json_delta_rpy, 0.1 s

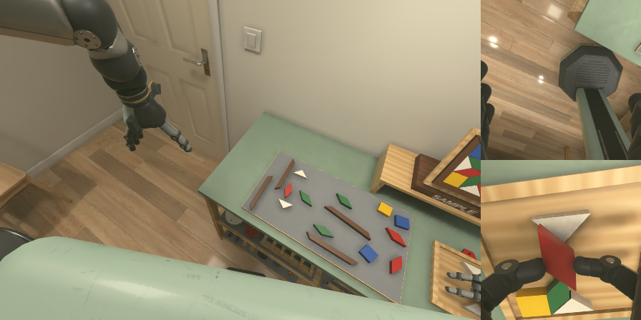R 233 -677 47, 1 0 -100, 42 91 0, 23, tips 0 -22 129, 23 86 142, 0 18 130, -23 83 143. L 426 286 321, 0 0 -100, 0 -100 0, 126, tips 0 76 145, 23 -74 147, 0 -74 147, -23 -74 147. Base. Camera 124 10 731, 57 10 -82, 17 -99 0

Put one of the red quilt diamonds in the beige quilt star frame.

{"right": {"position": {"x": -2.3, "y": -2.3, "z": 0.2}, "rotation": {"roll": -0.2, "pitch": 0.1, "yaw": 0.6}, "grip": 0.06}}
